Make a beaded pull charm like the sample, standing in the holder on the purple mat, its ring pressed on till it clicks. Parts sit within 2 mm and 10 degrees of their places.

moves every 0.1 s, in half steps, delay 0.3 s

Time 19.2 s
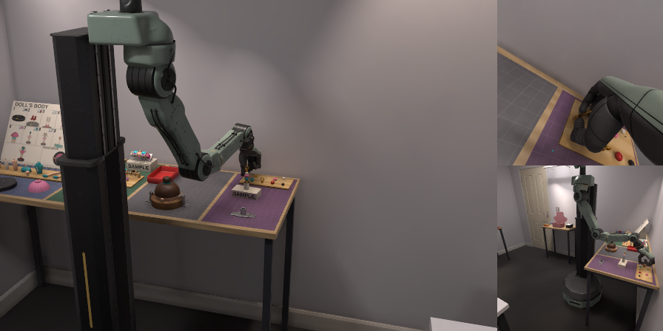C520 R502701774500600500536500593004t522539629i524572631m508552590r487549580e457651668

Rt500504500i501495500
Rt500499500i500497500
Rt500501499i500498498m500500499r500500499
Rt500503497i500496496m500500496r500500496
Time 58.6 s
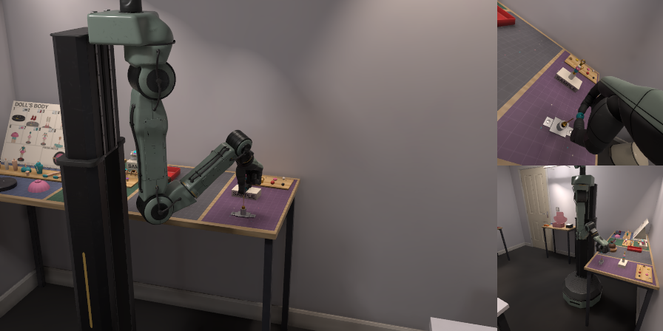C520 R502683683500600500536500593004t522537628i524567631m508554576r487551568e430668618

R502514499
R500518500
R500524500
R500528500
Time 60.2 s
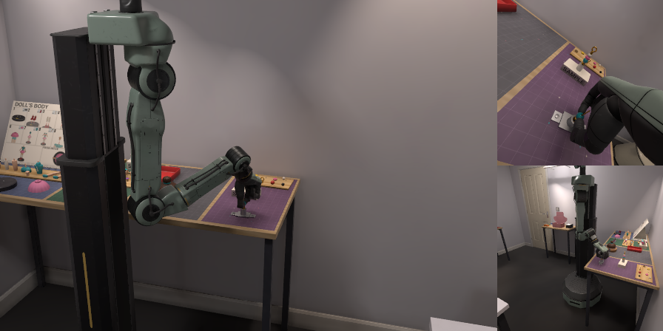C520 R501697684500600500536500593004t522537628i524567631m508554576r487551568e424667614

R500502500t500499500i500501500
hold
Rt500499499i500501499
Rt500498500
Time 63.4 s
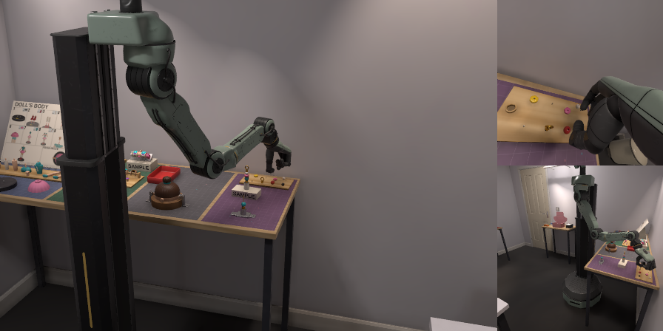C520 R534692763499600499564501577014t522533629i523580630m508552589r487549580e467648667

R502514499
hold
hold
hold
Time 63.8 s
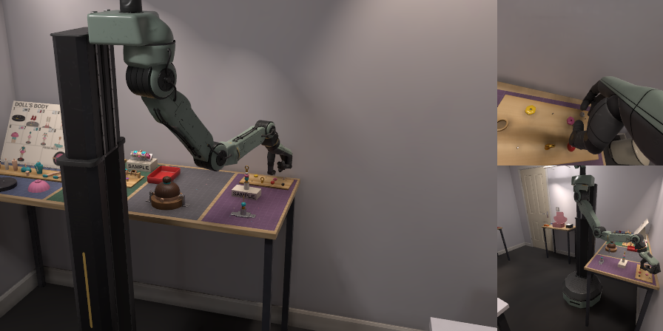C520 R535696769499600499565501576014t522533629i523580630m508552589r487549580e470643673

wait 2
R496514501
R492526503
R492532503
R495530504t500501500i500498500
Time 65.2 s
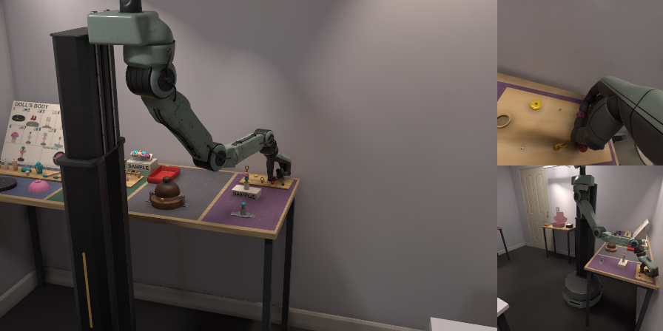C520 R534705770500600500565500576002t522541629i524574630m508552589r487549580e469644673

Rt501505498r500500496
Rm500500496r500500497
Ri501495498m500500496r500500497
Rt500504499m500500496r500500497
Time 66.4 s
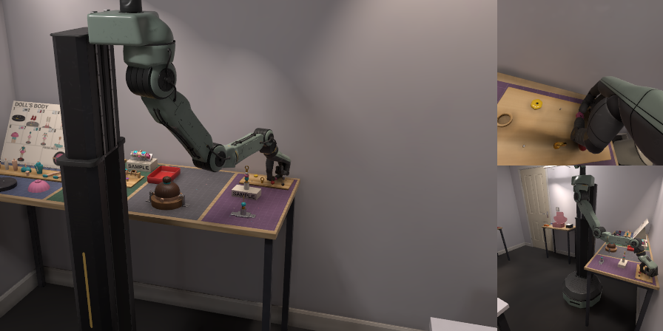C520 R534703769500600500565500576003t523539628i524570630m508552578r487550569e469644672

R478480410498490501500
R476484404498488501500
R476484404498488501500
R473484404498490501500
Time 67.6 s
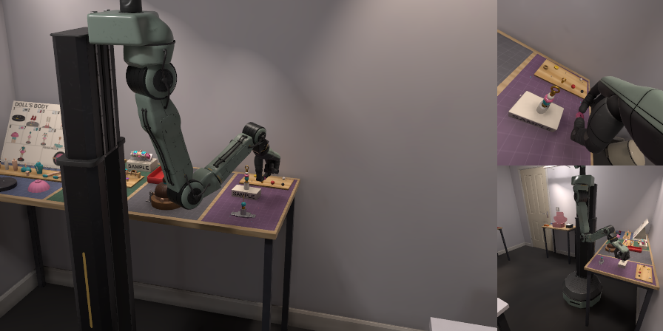C520 R519685719501600501550499587004t522539628i524570631m508554576r487551568e451664636

R458486414498490501500
R461488421497490502500
R469494435497492502500
R480506455498494501500
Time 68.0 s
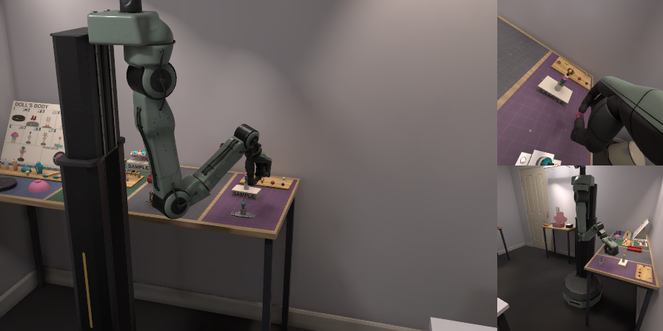C520 R511682701501600501543499590004t522539628i524570631m508554576r487551568e440667625

R487512474
R495510491
R499506498
R500504500498500501500
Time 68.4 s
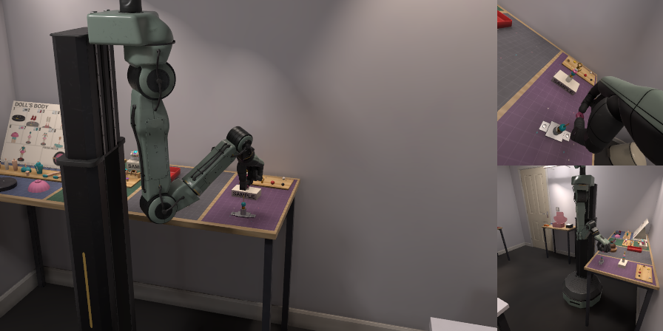C520 R503680685501600501537499593004t522539628i524570631m508554576r487551568e431668619

hold
hold
hold
hold
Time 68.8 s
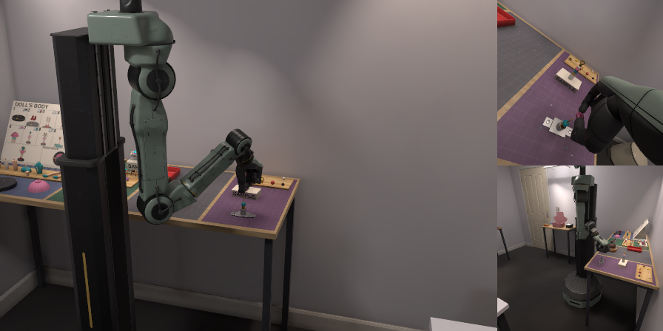C520 R502682683500600500536500593004t522539628i524570631m508554576r487551568e430668618

R496510501
R493520501i501494496
R493522501
R497520500
R500516500
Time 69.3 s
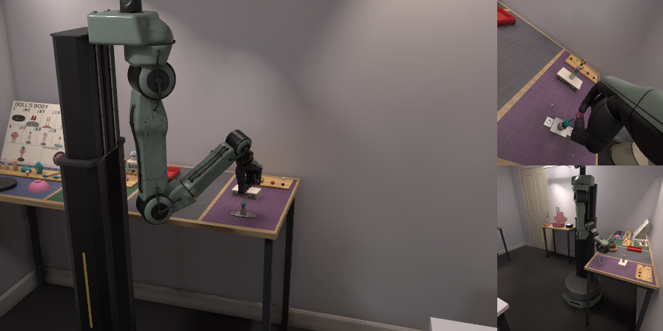C520 R501683683500600500536500593004t522539628i524570631m508554576r487551568e430668618

R500514500
R500516500
R500520500
R499524498
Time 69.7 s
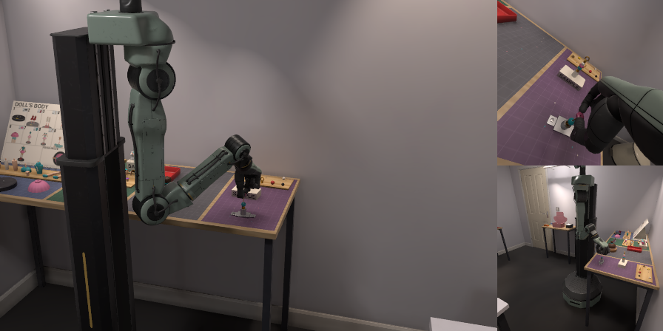C520 R501687683500600500536500593004t522539628i524570630m508554576r487551568e427668616

R499522498
R500512500
hold
hold
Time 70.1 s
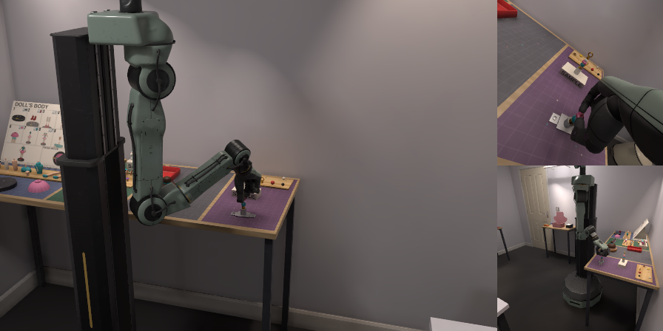C520 R501692683500600500536500593004t522539628i524570630m508554576r487551568e425667615

R500502500t500503499i501495498
R500504500t500501499i500498499
Rt500499500i500501500
hold
Rt500499500i500501500
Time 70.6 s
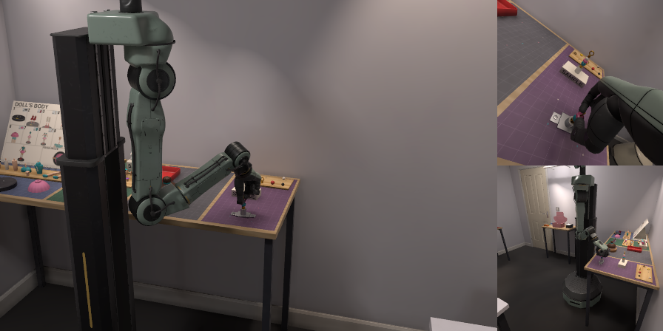C520 R501693683500600500536500593004t522539628i524570630m508554576r487551568e424667615

Rt500499500i500501500
Rt500497501i499503500
Rt500495500i499506500m500499504r500499503
Rt500497500m500500507r500498507
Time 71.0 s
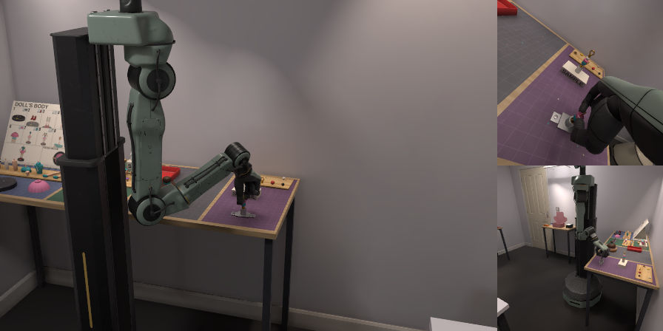C520 R501693683500600500536500593006t522537628i524572630m508554576r487551568e424667615

Rt500499500m500500507r500497508
R500496500t500501500m500500507r500498508
R500482500m500499506
R501466502m500499505r500500503
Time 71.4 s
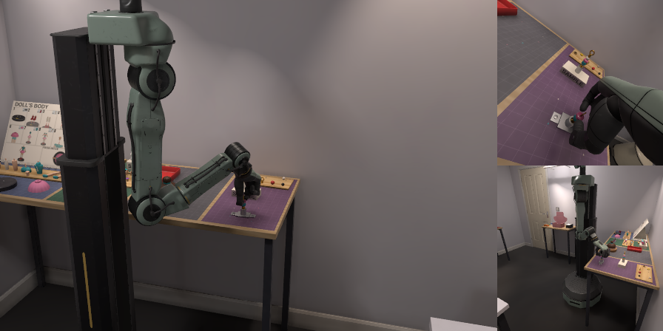C520 R501693683500600500536500593013t522533629i523577630m508553581r487550572e424667615

R505446506r500500502
R509438518m500500502
R524462547
R538492574501502502500
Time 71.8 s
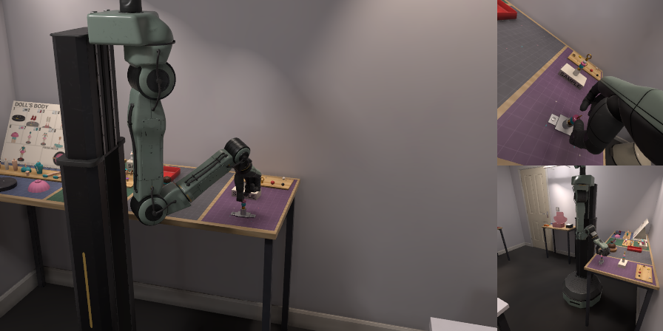C520 R501688684500600500536500593012t522534629i523578631m508552588r487548579e426668615

R546506588501504502500
R548512590
R545512589502502499500
R543512588502504499500
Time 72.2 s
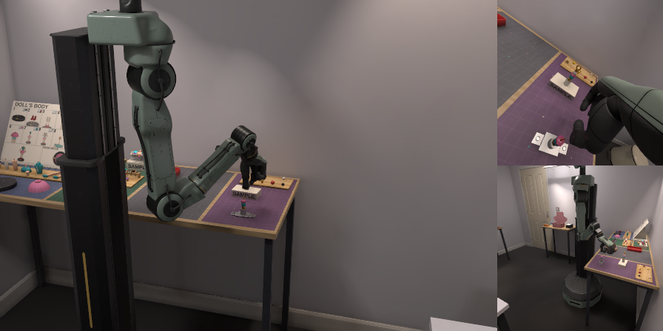C520 R506681693500600500537500593012t522534629i523578631m508552589r487548580e437668622

R545512587
R546514588502502499500
R548514590502504499500
R545514589
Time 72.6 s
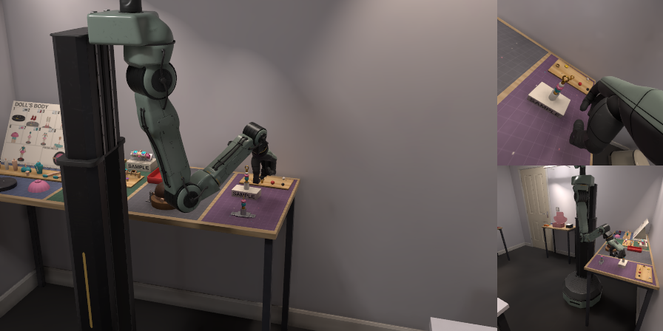C520 R517684715499600499539501592012t522534629i523578631m508552590r487548580e450665634

R543512588503504498500
R545512587
R546514588502502499500
R546514588502504499500
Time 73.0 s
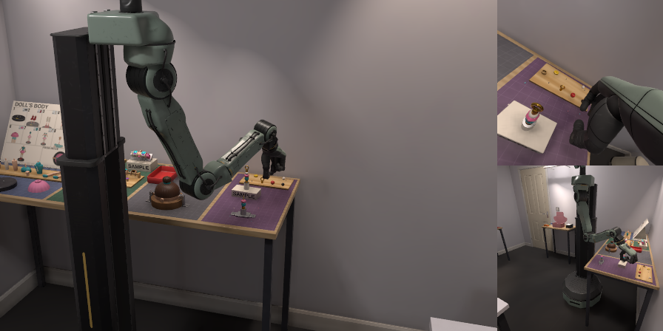C520 R527687735499600499541501591012t522534629i523578631m508552590r487548580e461659647

R543512584
R540512578
R537514570502504496500
R534518562
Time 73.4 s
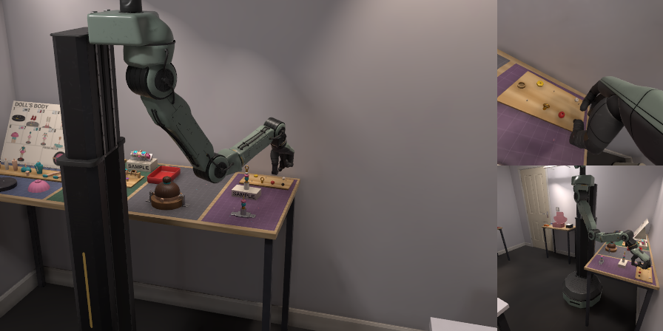C520 R537690755499600499543501590012t522534629i523578631m508552590r487548580e471650661

R525522544
R514526525
R508528517i499507501
R507526515i499509501
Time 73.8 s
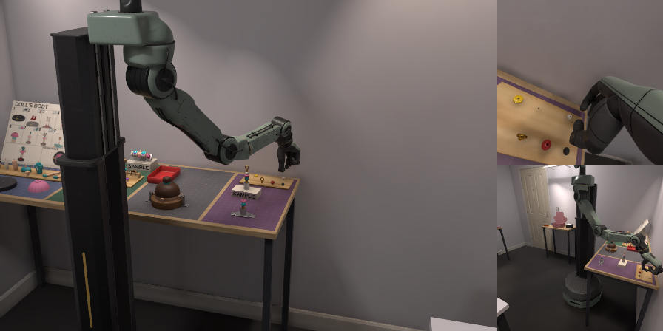C520 R544693769500600499545501589010t522534629i524574630m508552590r487548580e479637674

R504520515i498510502
R502514516i498512502
R502512516491500505500i498513502
Ri498514502
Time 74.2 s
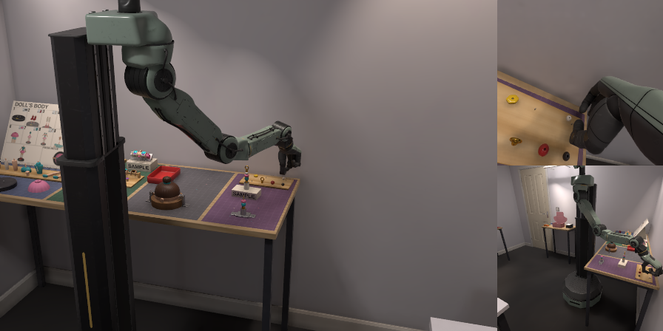C520 R546696770502600504545496589008t522534629i524571629m508552590r487548580e480637674

Ri498514502
Ri498515502
R505510516
Ri498515501
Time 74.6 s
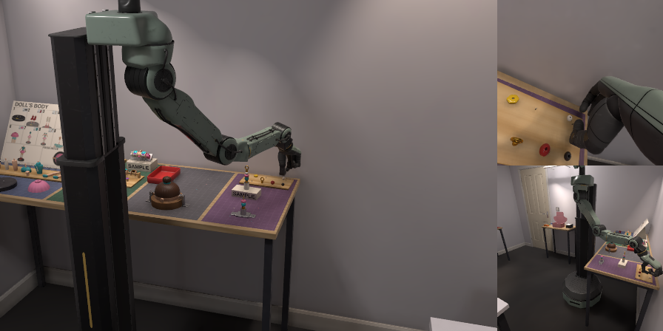C520 R545696770502600505546495589009t522534629i524574630m508553590r487548580e479638674

R505508519
R502516522i498514501
R496528524i498514501
R494538525i498514501
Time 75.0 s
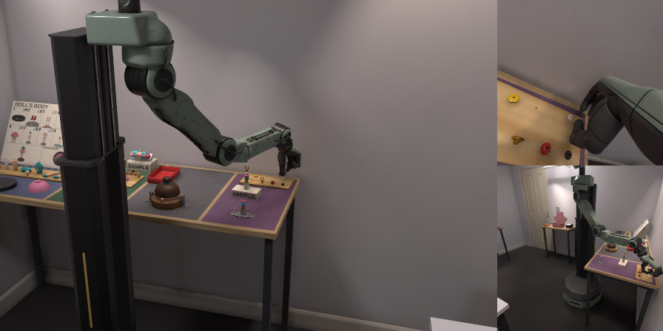C520 R545696769502600505546494589011t522534629i523577630m508553590r487548580e479638673

R493548526t500501500i499509501
R495546527t500504500i500497500
R497540525t500505500i501496500
R499528524i501495500
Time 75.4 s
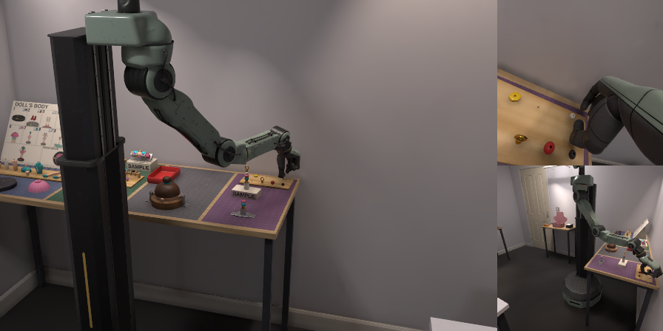C520 R544699769502600508547492588012t522534629i523580631m508553590r487548580e478639672

R501516517i500497501
R498510514i500497502
Rt500501500i500497502
Rt500498499i500501500
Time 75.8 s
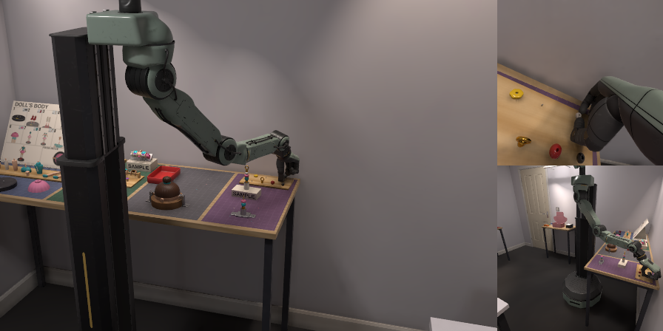C520 R544704771502600506547494588002t522539629i525568629m508553590r487548580e478638674

Rt501502498i500501499m500500498r500501498
Rt501505497i500500497m500499496r500500496
Ri500500499
R498508507t500508498i500497499m500500496r500500496
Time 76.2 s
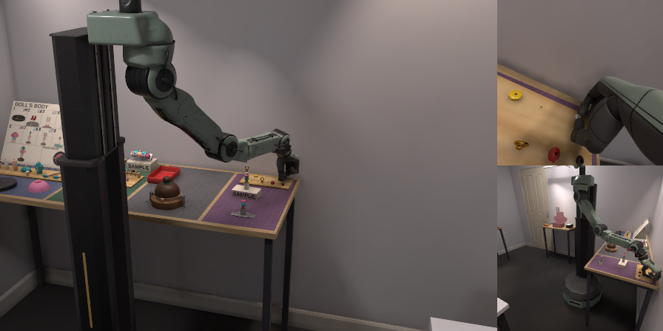C520 R544704772501600504546496589001t522537629i525563630m508553590r487548580e479636676

Rm500500496r500500497
Rt500504500i500499501m500500496r500500497
Rt500505499i500498500m500500496r500501497
Rt500506499m500500496r500501497
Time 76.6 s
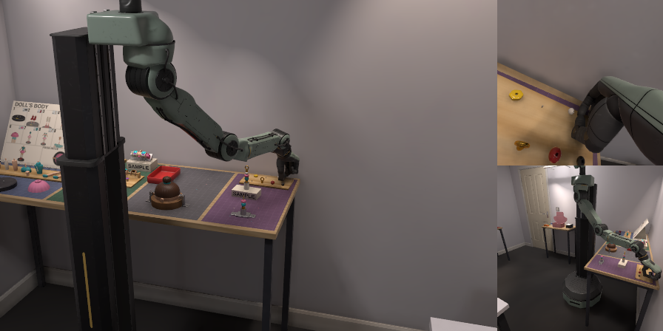C520 R544705772500600502546498589000t523543627i526559627m508552585r487548575e480635676

Rm500500496r500501497
R500500500500500500500t501506498m500500497r500501497
Rm500501497r500501497
Rt501505498r500501498
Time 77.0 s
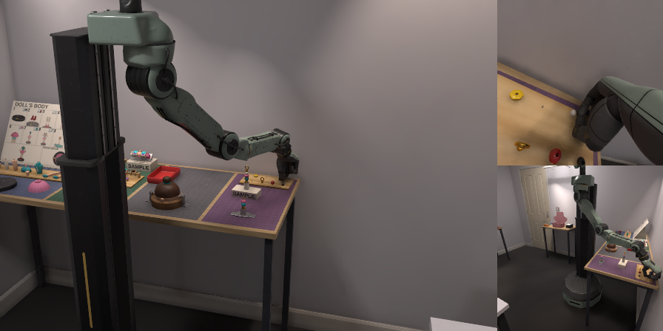C520 R544705772500600501546499589000t522545628i526559629m509552580r487549571e480634677

Ri501498499m500502498r500502499
Rt501504498i501499499
Rt500500499i500502501r500501499
Rm500499502r500499502
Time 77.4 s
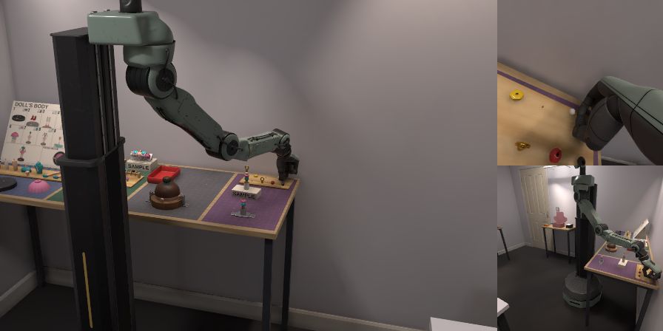C520 R544705772500600502546499589000t522546628i526560629m509553576r487551568e480635677

R499496498i499503501m500499504r500498503
R496488488i500502500m500499505r500498504
R495482481t501500500i500503500r500499503
R494482479501504502500t500496501i499506501m499499505r500499505
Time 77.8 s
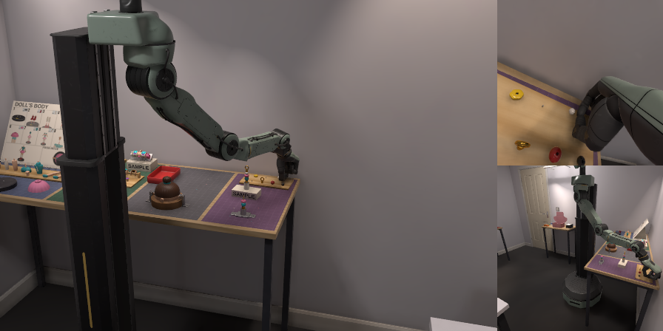C520 R544705772500600502546499589000t522544628i526560630m509554576r487551568e480635677

R496484485505508506500t500492501i498512501m499500507r500499507
R498492491510514513500t500491501i498513501m499500507r500499507
R502496496512522516500m500500506
R500498497514524517500t500498500m500500503
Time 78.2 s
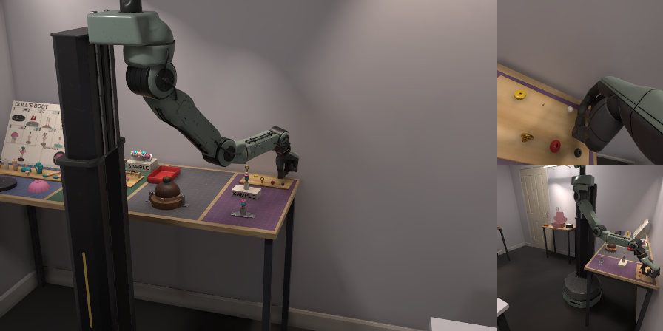C520 R542701769499600503547498588000t522543628i525566630m508552582r487549574e478639673

R500494497515524519500r500500501
R500494497516526518500
R500496500516526518500
R500496500515526519500
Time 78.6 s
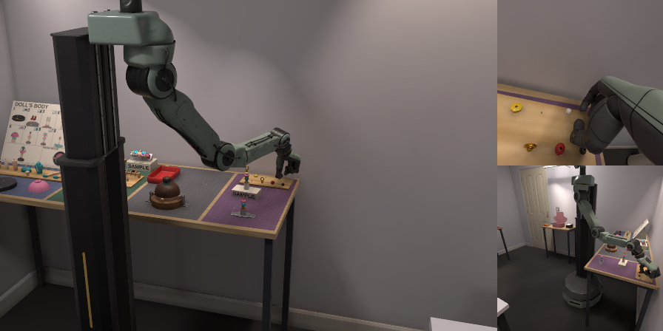C520 R542700768489598513561496579010t522536628i524577631m508552589r487549579e477642670

R502496499515526519500
R500500497515524516500
R500500500513518513500
R498500501507512509500
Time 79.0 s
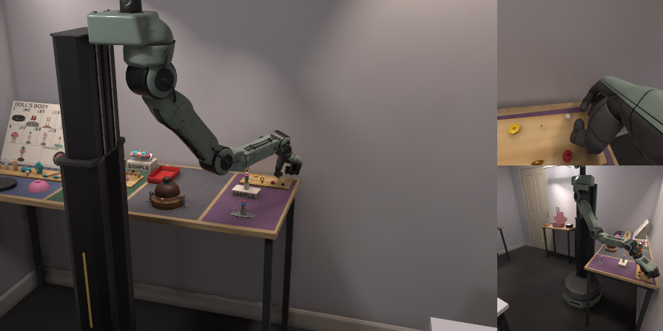C520 R542698769479594528576498565009t522536628i524577631m508553589r487549580e476644667

R498502501504508505500
R500506503
hold
R501502502500500500500
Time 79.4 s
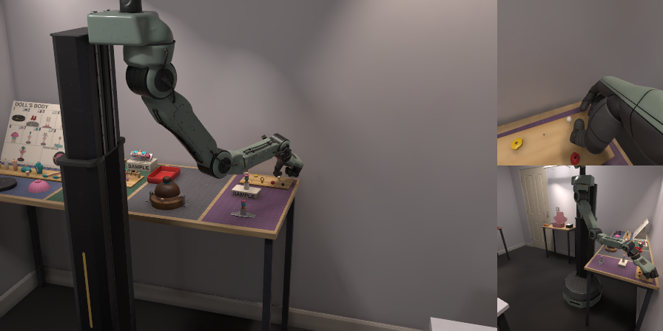C520 R542698769475589539584500554009t522536628i524577631m508553589r487549580e474647664

hold
hold
hold
hold
R491504512
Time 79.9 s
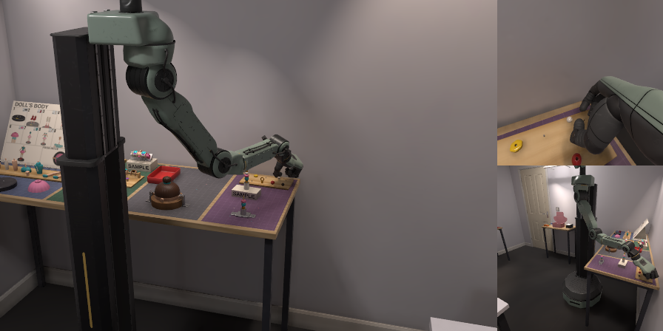C520 R542699770475589539585500553009t522536628i524577631m508553589r487549580e474646665

R484510522
R484520522
R485526517t500501501i500499500
R492522509t500505501i500496500
R498516501t500504500
R502510499i500495500
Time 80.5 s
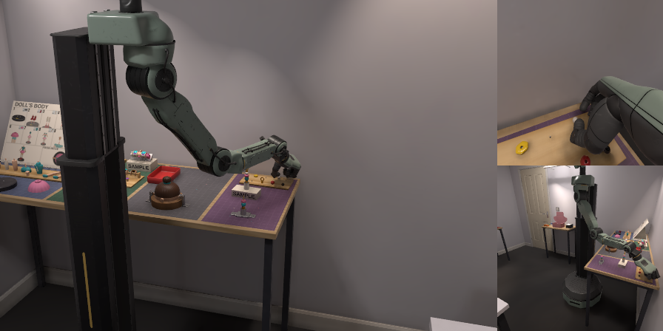C520 R539701773475589539584500554009t522536628i524577631m508553589r487549580e474645667

Ri501496500
hold
Rt500502500i501496500
Rt500503500i500495499
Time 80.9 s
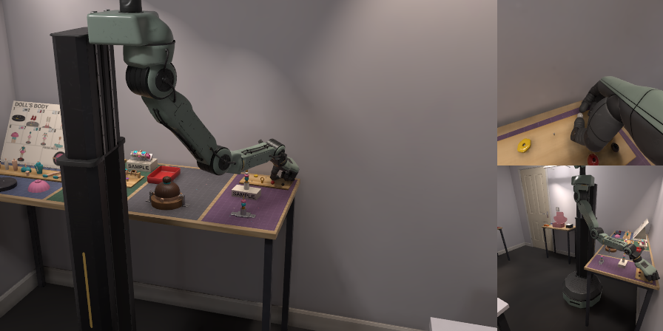C520 R538705774475589539584500554004t522539629i524573631m508553589r487549580e474645668

Rt500504500i500495499
Rt500500499i500499499
R500504500t500503498i501497498m500500498r500500498
Rt500505498i501495497m500500496r500500496
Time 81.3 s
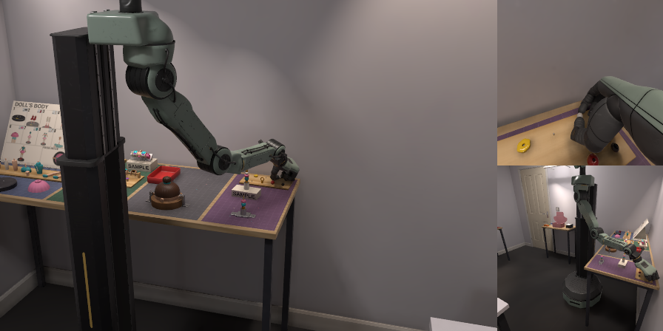C520 R538705774475589539585500553002t523540629i525569631m508553589r487549580e474645668

hold
Rt500506498i501495498m500500496r500500496
Rt500506498i501495498m500500496r500500497
Rm500500496r500500497
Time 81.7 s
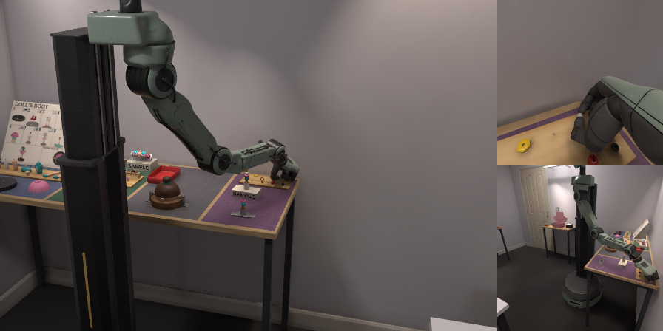C520 R538705774475589539585500553001t523540628i525568630m508553588r487549579e474645668

Rm500500496r500500497
R500500500m500500496r500501497
R500484500
R502466499m500500497r500501497
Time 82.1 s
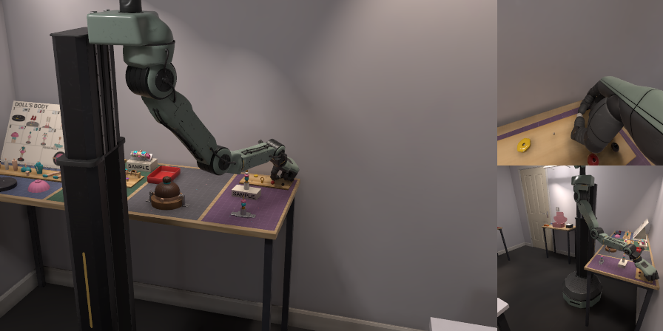C520 R538705774475589539585500553000t523541628i525567630m508553582r487549574e474645668

R500444490499500498500t500503499i500497499m500501498
R496436478495498497500i500498499m500501500r500501499
R492454463487496490500m500500502r500501501
R488478449478494482500i501496498
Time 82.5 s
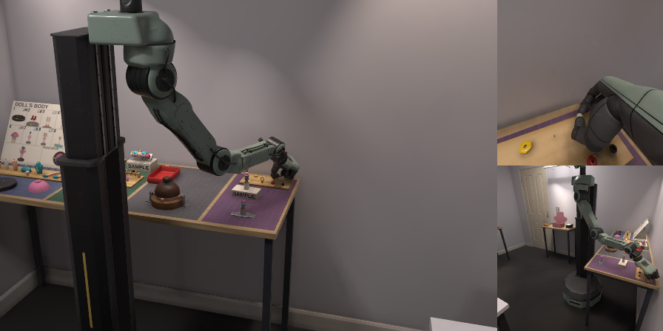C520 R538702774475589539585500553000t522541628i525567631m508553578r487550570e473645667

R485492438474490477500t501504499m501500500
R484498431473490478500t501505498m500501498r500500499
R482502428473492478500t501506498i501495498r500501498
R483502430473492478500t501506497i501494497m500500498
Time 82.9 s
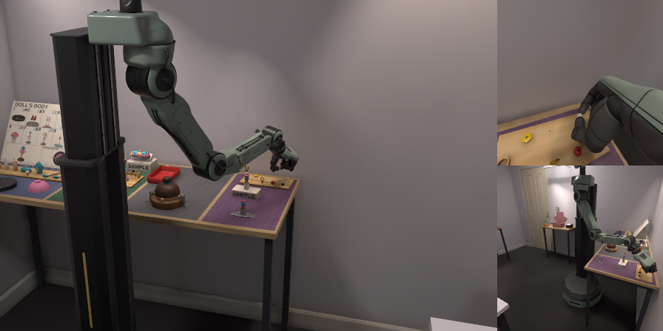C520 R537692768480592533584499555000t522541628i524568631m508553579r487551570e469650663

R483502430471490477500
R483502430471490477500t501506498m500500499r500500499
R483504430473492478500t501506498
R483504430473492478500
